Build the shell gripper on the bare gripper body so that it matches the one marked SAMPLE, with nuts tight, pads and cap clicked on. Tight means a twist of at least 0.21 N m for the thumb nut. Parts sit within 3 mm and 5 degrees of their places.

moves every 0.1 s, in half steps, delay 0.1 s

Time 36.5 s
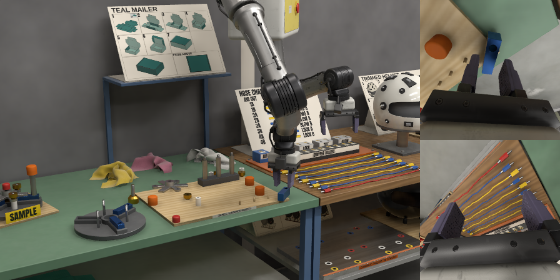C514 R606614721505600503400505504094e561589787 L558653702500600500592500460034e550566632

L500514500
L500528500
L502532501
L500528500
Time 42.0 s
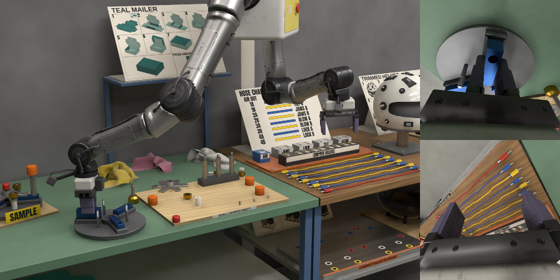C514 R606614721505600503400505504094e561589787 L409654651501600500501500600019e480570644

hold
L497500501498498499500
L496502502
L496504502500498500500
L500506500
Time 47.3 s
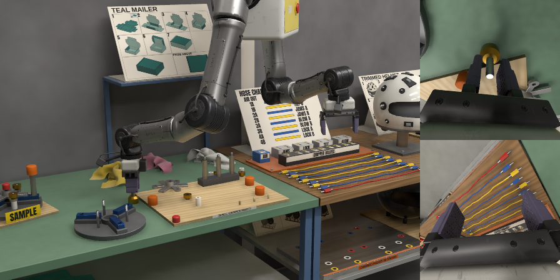C514 R606614721505600503400505504094e561589787 L434656702500600500499500600026e497583658

hold
hold
L500498500
L500486500
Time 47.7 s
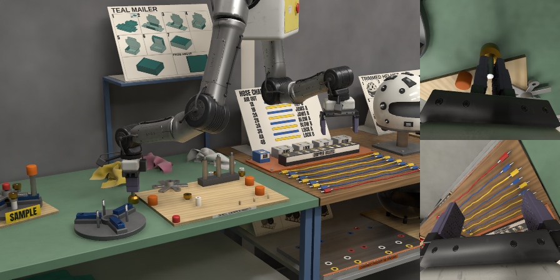C514 R606614721505600503400505504094e561589787 L434656702500600500499500600011e497583658

L498474499
L498480499
L500490500
hold
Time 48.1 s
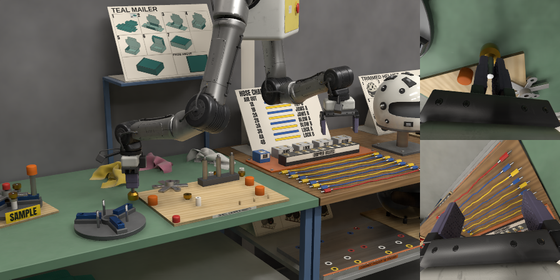C514 R606614721505600503400505504094e561589787 L434652702500600500499500600011e497582657

hold
L496486491
L492472474
L487462438
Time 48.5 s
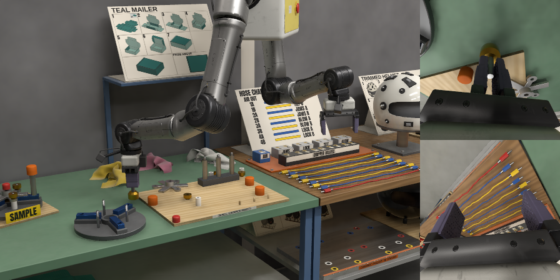C514 R606614722505600503400505504094e561589787 L434651702500600500499500600011e498582656

L481460404
L477464380
L476470370
L476480368
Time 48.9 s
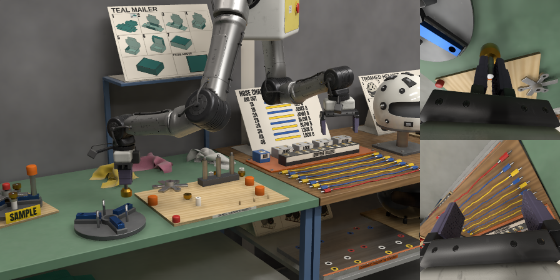C514 R606614721505600503400505504094e561589787 L430643684500600500499500600011e498577643

L475492372
L478508390
L483522417
L492528455497500501500
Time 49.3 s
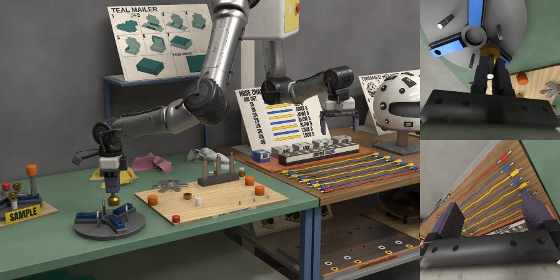C514 R606614721505600503400505504094e561589787 L425642658500600500499500600011e498569631

L498526485
L500516500
hold
hold
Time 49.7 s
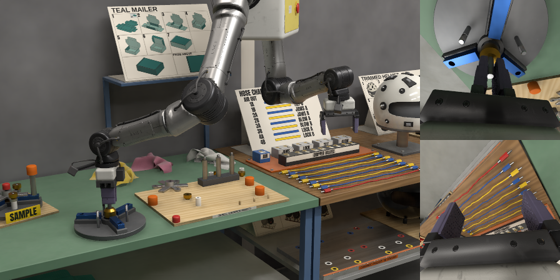C514 R606614722505600503400505504094e561589787 L424647652500600499499501600011e496569632

L497498501502500501500
L497502501
L498510499
L500516500
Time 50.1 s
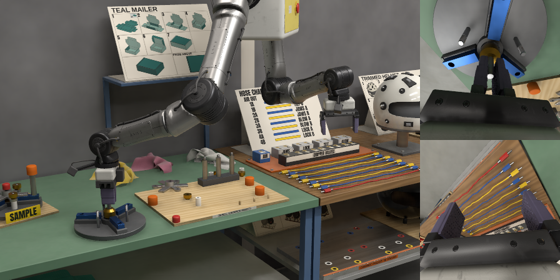C514 R606614721505600503400505504094e561589787 L424647652500600500499500600011e496569632

L501518503
L500518500
hold
hold
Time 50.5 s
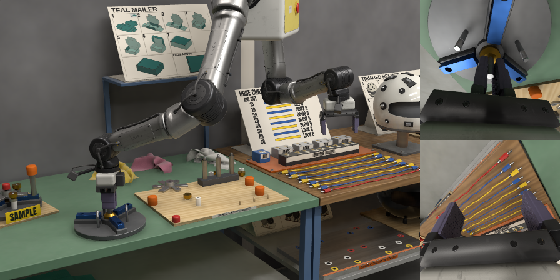C514 R606614721505600503400505504094e561589787 L424651652500600500499500600011e496570634

hold
L500500500500500500514
L500500500500500500507
hold
hold
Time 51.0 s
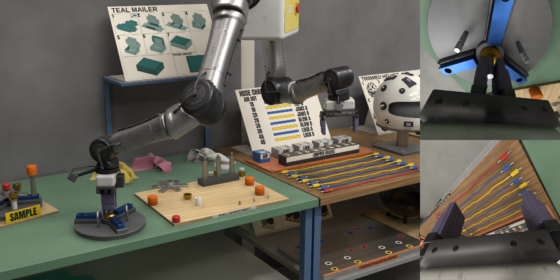C514 R606614721505600503400505504094e561589787 L424652652500600500499500600011e496570634

hold
hold
hold
hold
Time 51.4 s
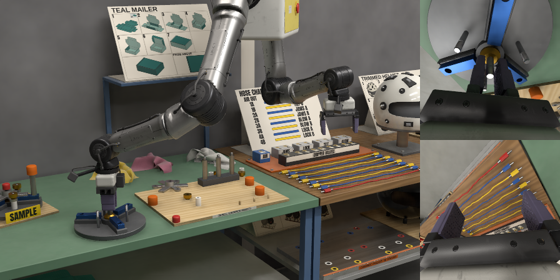C514 R606614721505600503400505504094e561589787 L424652652500600500499500600018e496570634

L500492500
L500476500
L505460503
L518450509501500503500
L547454527501500506514
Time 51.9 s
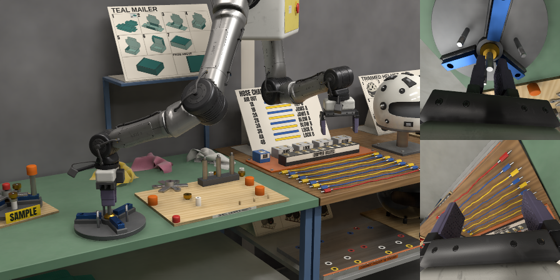C514 R606614721505600503400505504094e561589787 L424647652499600500499500600018e497569632

L582472543500500507500
L607490559500500507500
L616504567499500509500
L615512566501500510500
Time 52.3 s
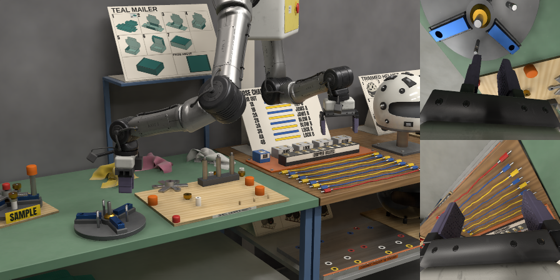C514 R606614721505600503400505504094e561589787 L439640660494600500500500600032e511567626

L615516566501500510500
L616520564501500510500
L615526566501500510500
L608530561501500510500
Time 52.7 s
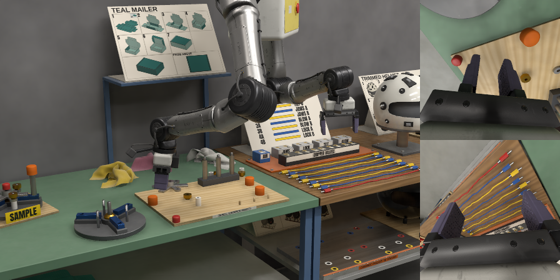C514 R606614721505600503400505504094e561589787 L463643674487599500499500600032e531568628

L601532557499500509500
L581532545500500507500
L552530530500500504500
L525520513
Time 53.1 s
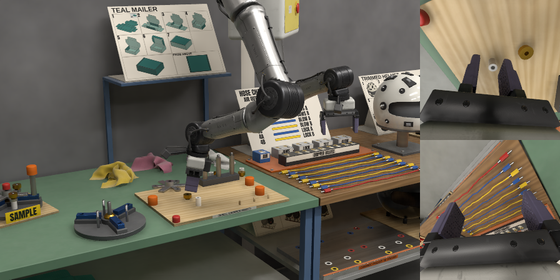C514 R606614722505600503400505504094e561589787 L484650685480598500499500600032e548569636

L509508505
L502502501
L500500500
hold
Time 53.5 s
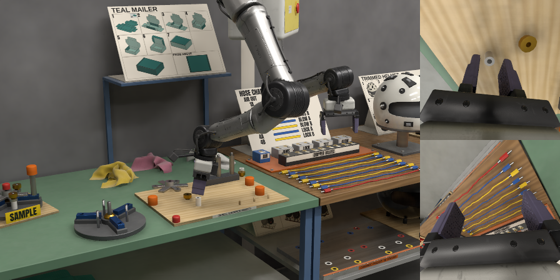C514 R606614721505600503400505504094e561589787 L488652687480598500499500600032e551570638

hold
L500516500
L500532500
L499538502
L500532500
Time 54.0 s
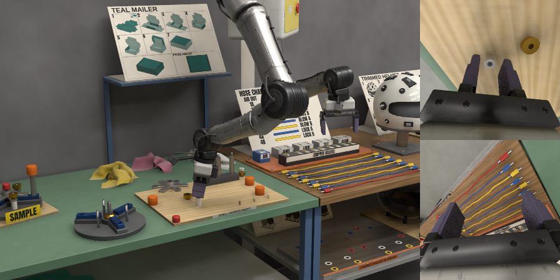C514 R606614721505600503400505504094e561589787 L488656687480598500499500600032e550571640

L500520500
hold
hold
L501500498500500500468
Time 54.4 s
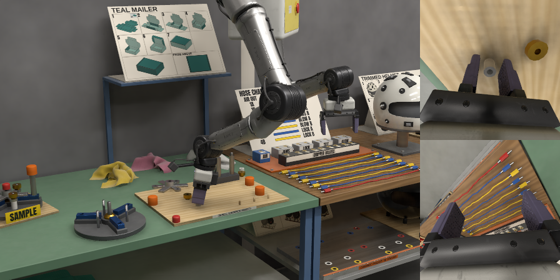C514 R606614721505600503400505504094e561589787 L488660687480598500499500600032e550572641

L501500498
hold
hold
hold
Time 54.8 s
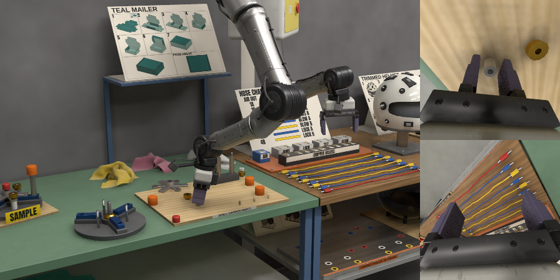C514 R606614721505600503400505504094e561589787 L488660687480598500499500600027e550572641

hold
hold
hold
L500498500
L500486500
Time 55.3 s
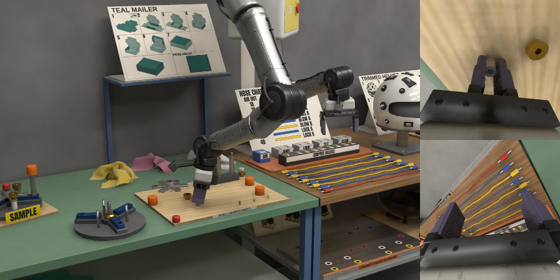C514 R606614721505600503400505504094e561589787 L488660687480598500499500600016e550572641

L500476500
L500482500
hold
hold
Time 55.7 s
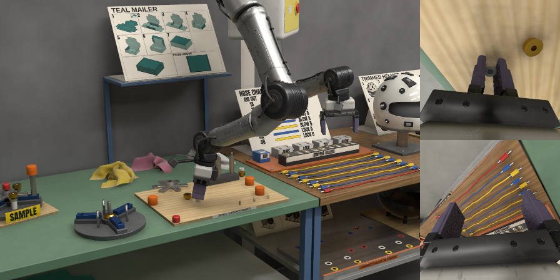C514 R606614721505600503400505504094e561589787 L488657687480598500499500600016e550571640

L493486496
L481470488
L454456467
L426448448
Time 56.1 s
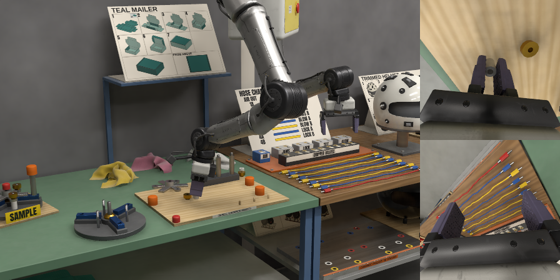C514 R606614721505600503400505504094e561589787 L485653686480598500499500600016e550570638

L404448434e432480442
L396456429e422478443
L395464426e421478449
L393470425e422478459
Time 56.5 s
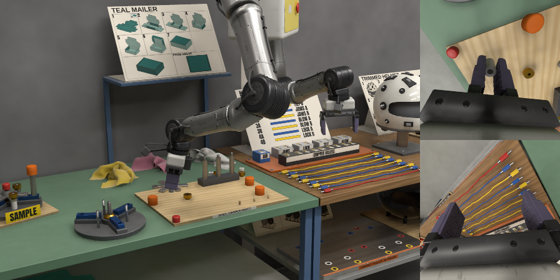C514 R606614721505600503400505504094e561589787 L465643672480598500500500600016e537566627

L390478423e421480468
L392488427e423484476
L411506438
L433522452
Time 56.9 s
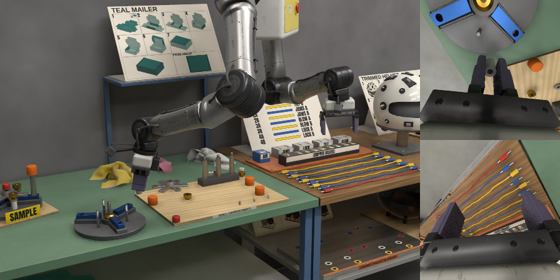C514 R606614721505600503400505504094e561589787 L442639656480598500500500600016e520562620

L465530476
L490526494
L502516501
hold
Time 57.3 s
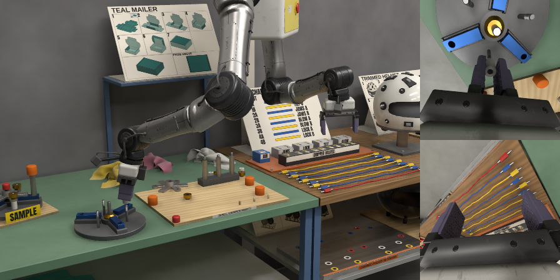C514 R606614721505600503400505504094e561589787 L436644652480598500499500600016e513564622

hold
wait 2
L502502501
L502504501
L502510501
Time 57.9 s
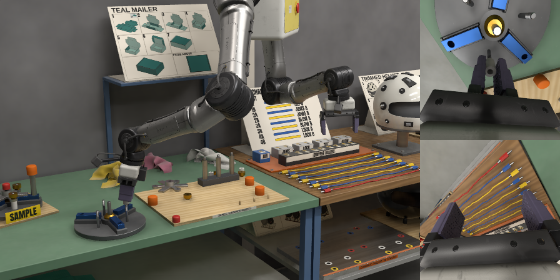C514 R606614721505600503400505504094e561589787 L436645652480598500499500600016e513564622

L500518500
L500530500
L500540500
L499546502
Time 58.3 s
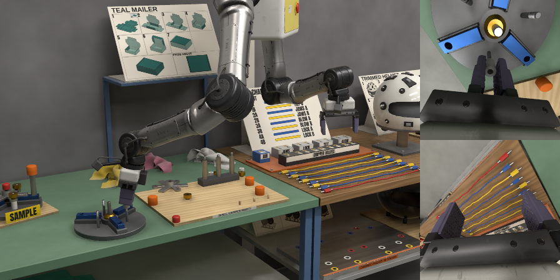C514 R606614721505600503400505504094e561589787 L436649652480598500499500600016e513566624

L502546501
L500534500
L500524500
L500512500
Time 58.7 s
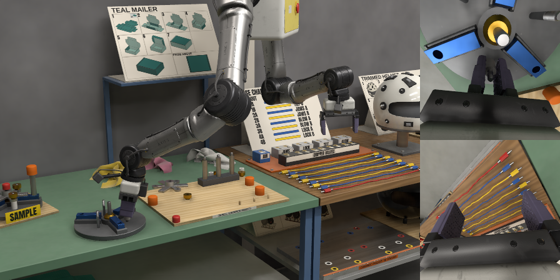C514 R606614721505600503400505504094e561589787 L436657652480598500499500600016e511569629

hold
hold
L502502501500500500515
L502502501500500500509
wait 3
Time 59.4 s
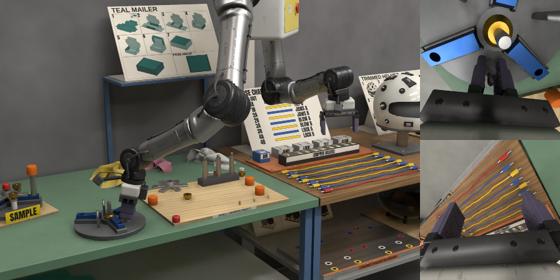C514 R606614721505600503400505504094e561589787 L436659652479598500499500600016e511570630

hold
L498490499
L498474499
L498456499
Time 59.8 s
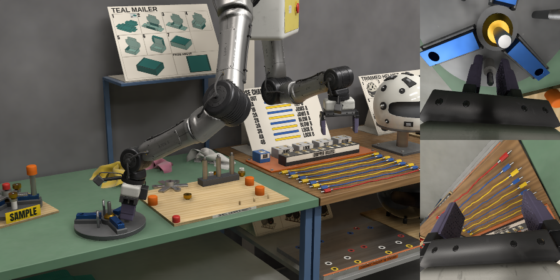C514 R606614721505600503400505504094e561589787 L436658652479598500499500600025e511570629

L500440500
L512434515500506500500
L531434540501516498500
L552442572500526496508
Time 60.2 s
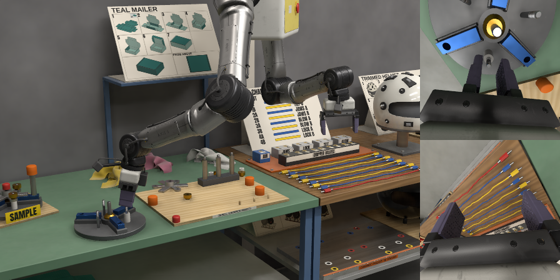C514 R606614721505600503400505504094e561589787 L437647653479598500501500600025e514565624

L569454594499534494500
L578464606499538494500
L582472611499540494500
L582476611499540494500
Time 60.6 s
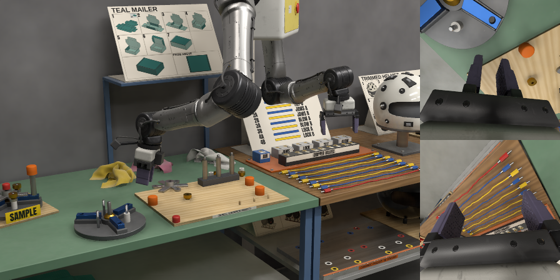C514 R606614721505600503400505504094e561589787 L450636671483598504523500597025e518563621

L581480613499540494500
L580484610499542494500
L580488610499542494500
L580490610499540494500
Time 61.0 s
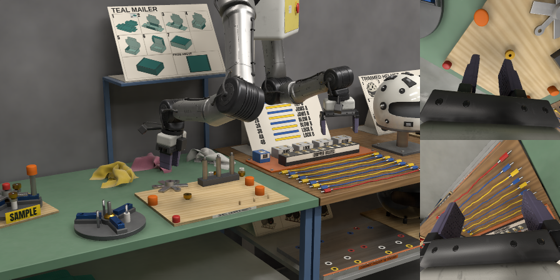C514 R606614721505600503400505504094e561589787 L468632694488599507551500586033e520568626

L582492611498540496500
L580494610496540495500
L581496609496540495500
L581500609496540495500
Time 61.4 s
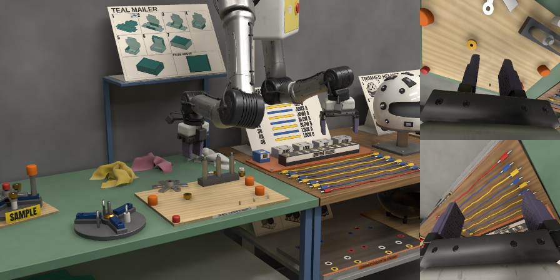C514 R606614721505600503400505504094e561589787 L485630717493600507574500567033e521577639

L581504609495540497500
L580506610495540497500
L580508610497542498500
L580514607497540498500
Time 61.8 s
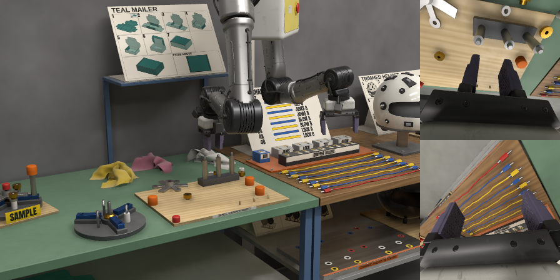C514 R606614721505600503400505504094e561589787 L502630740497600505591501542033e523585658

L581522606495540497500
L575534603495538497500
L570550597497536498500
L554568573498528499500
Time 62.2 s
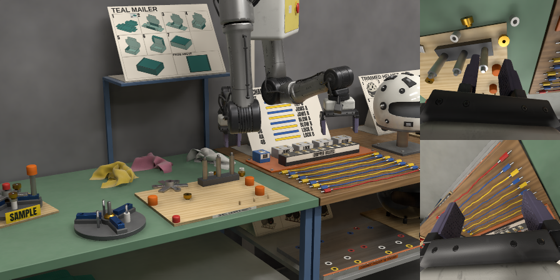C514 R606614721505600503400505504094e561589787 L519635763499600501599500514033e524589680

L530582539500514500500
L510580511500504500500
L501562498
L498538499
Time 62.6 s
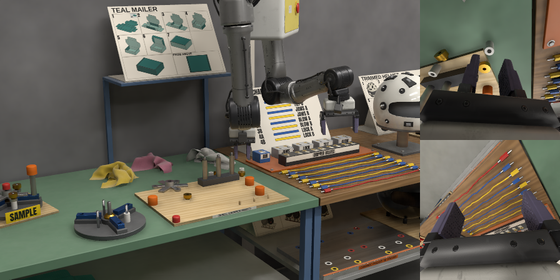C514 R606614721505600503400505504094e561589787 L527651773499600500600501501033e525589693

hold
hold
hold
hold
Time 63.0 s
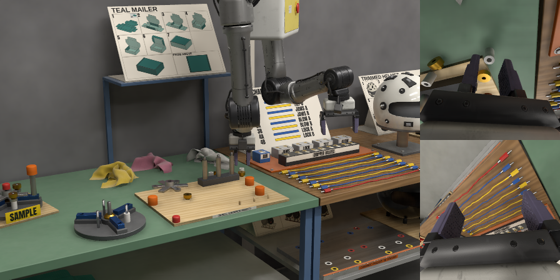C514 R606614721505600503400505504094e561589787 L527656773500600500600500501033e525589694

L500514500
L498528499
L497532501498500499500
L499528502
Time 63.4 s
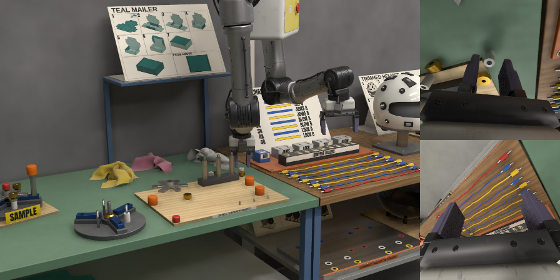C514 R606614721505600503400505504094e561589787 L527659773500600500600500501033e525589694

L500516500
hold
L501500498
L500500500500500500467
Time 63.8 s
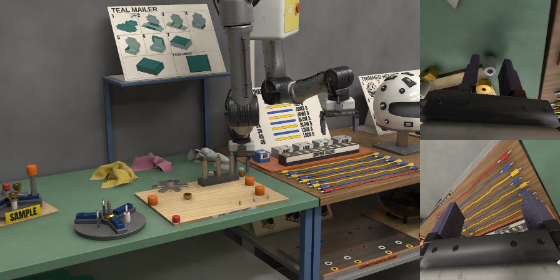C514 R606614721505600503400505504094e561589787 L526662773500600500600500501033e525589696

hold
hold
L500500500
hold
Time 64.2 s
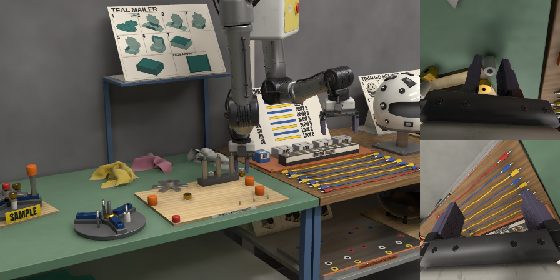C514 R606614721505600503400505504094e561589787 L526662773500600500600500501023e525589696

hold
L500498500
L500486500
L500476500
